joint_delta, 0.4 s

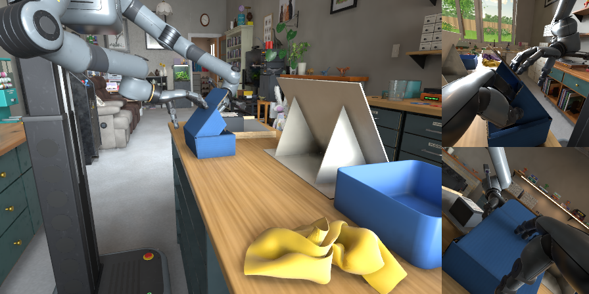R joints -20 43 -53 130 121 45 -101, 336 -56 935, 53 12 -84, 82 19 54, 96, tips 17 -13 122, 29 106 123, 6 108 124, -18 107 121. L joints 50 30 -72 55 137 -79 -67, 418 46 919, -69 -21 -69, -4 97 -26, 0, tips 17 -37 123, 24 -52 125, 6 -51 123, -14 -43 56. Torso joints 842. Base. Camera 194 -1040 1096, 25 93 -27, 97 -26 -1

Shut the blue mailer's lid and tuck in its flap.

R502498499494501499502500t500500500i500500500m500498500r500500499 L484521517520516517497504t500504500i500497500m500497500r500500500 B500500500
